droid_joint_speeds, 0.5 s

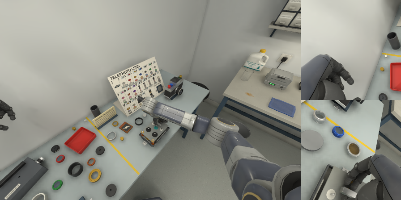R joints 16 58 -81 72 30 -97 107, 536 -105 68, -11 11 -99, 57 -80 -16, 17, tips 16 30 124, 23 63 125, 5 60 123, -10 42 57, -22 41 53. L joints 86 69 -49 97 70 -94 -1, 423 479 331, 0 -1 -100, -100 -6 0, 15, tips 15 -25 124, 15 -68 125, 6 -43 74, -10 -40 66, -21 -39 60. Torso joints 687. Base. Camera 113 -7 701, 70 -8 -71, -11 -99 0

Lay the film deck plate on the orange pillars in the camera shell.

[0.00, 0.03, 0.03, 0.04, 0.02, -0.05, -0.01, 0.71, -0.001, -0.002, 0.000, 0.000, 0.002, 0.001, 0.003, 0.013, 0.004, 0.000, -0.004, 0.008, 0.002, -0.003, 0.010, 0.00, 0.00, 0.00, 0.00, 0.00, 0.00, 0.00, 0.84, 0.000, 0.000, 0.000, 0.000, 0.000, 0.000, 0.000, 0.000, 0.000, 0.000, 0.000, 0.000, 0.000, 0.000, 0.000, 0.000, 0.000, 0.000, 0.000]
